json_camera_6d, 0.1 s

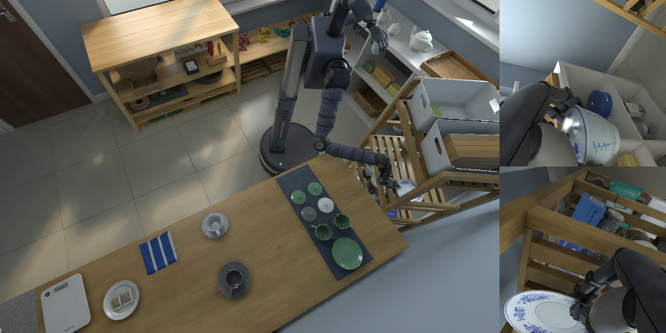R 808 112 1299, 88 47 5, -24 35 91, 0, tips 15 39 124, 23 52 126, 6 52 125, -10 43 56, -22 42 51. L 886 -829 1650, 43 27 86, -46 -75 47, 64, tips 15 -8 124, 21 -86 125, 4 -89 126, -12 -89 122, -27 -84 109. Base. Camera 1201, 1 -45 -89
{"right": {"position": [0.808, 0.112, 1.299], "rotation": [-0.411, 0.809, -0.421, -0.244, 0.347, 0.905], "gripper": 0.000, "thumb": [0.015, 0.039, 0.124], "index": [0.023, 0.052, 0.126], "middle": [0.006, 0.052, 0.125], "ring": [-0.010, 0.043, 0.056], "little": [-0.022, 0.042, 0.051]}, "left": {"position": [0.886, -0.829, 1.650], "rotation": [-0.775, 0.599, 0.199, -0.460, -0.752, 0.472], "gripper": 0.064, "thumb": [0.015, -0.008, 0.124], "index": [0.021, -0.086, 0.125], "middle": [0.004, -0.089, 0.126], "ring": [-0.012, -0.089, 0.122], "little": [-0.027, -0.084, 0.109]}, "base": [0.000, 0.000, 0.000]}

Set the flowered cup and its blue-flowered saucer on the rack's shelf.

{"right": {"position": [0.849, 0.115, 1.299], "rotation": [-0.410, 0.810, -0.419, -0.241, 0.347, 0.906], "gripper": 0.000, "thumb": [0.019, 0.063, 0.113], "index": [0.021, 0.042, 0.122], "middle": [0.005, 0.045, 0.122], "ring": [-0.011, 0.042, 0.057], "little": [-0.021, 0.042, 0.051]}, "left": {"position": [0.885, -0.829, 1.650], "rotation": [-0.775, 0.600, 0.199, -0.460, -0.752, 0.473], "gripper": 0.050, "thumb": [0.014, -0.030, 0.122], "index": [0.020, -0.074, 0.124], "middle": [0.004, -0.082, 0.125], "ring": [-0.011, -0.086, 0.122], "little": [-0.027, -0.084, 0.109]}, "base": [0.000, 0.000, 0.000]}
